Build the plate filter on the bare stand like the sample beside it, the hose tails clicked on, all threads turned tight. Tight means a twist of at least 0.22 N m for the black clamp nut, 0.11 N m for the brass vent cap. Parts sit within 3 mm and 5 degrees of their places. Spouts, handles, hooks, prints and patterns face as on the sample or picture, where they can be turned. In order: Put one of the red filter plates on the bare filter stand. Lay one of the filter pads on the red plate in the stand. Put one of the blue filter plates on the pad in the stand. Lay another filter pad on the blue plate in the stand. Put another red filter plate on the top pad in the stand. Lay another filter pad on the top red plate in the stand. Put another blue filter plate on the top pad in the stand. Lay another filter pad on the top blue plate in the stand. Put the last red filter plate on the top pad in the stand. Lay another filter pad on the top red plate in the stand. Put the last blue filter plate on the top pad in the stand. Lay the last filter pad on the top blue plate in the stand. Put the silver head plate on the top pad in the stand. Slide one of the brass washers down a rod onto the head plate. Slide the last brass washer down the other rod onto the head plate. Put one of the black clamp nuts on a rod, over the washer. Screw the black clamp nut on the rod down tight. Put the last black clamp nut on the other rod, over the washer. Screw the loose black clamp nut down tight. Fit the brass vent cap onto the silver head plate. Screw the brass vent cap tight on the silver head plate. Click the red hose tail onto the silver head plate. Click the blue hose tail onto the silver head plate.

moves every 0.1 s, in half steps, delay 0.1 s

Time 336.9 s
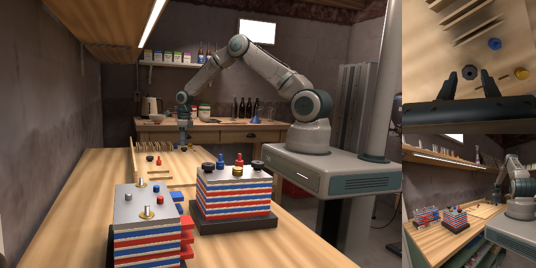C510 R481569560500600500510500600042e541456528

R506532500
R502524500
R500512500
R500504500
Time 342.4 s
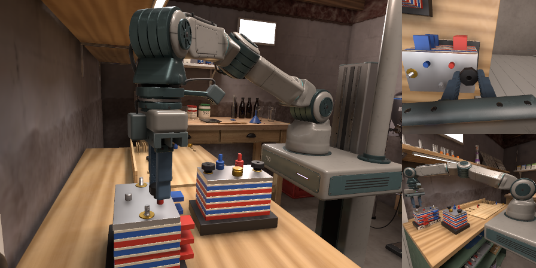C510 R487540342500600500542500409031e523477422

hold
R498500500
R493500496
R489500495
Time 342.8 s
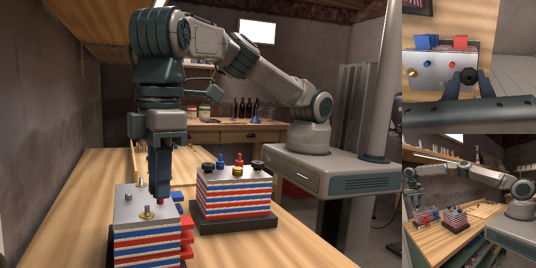C510 R486539342500600500542500409031e523477422

R489502495
R490502498
R491502496
R489502495
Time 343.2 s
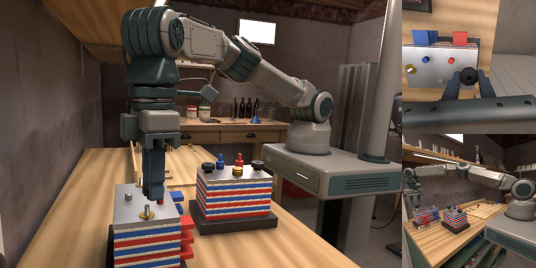C510 R484540341500600500542500409031e524479420

R489504495
R492506498
R496506499
R498504500
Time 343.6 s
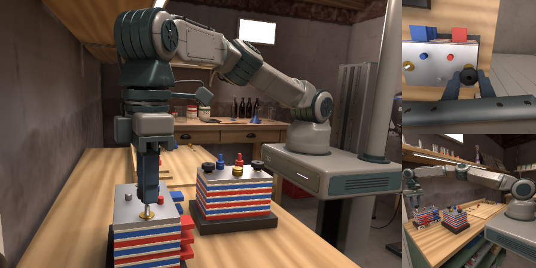C510 R482541340500600500542500409031e525482418

R500504500
R500506500
R500508500
R500510500
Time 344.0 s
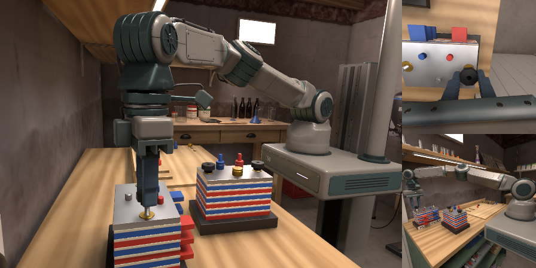C510 R482542340500600500542500409031e525483417

R500510500
R500508500
R500508500
R502510500
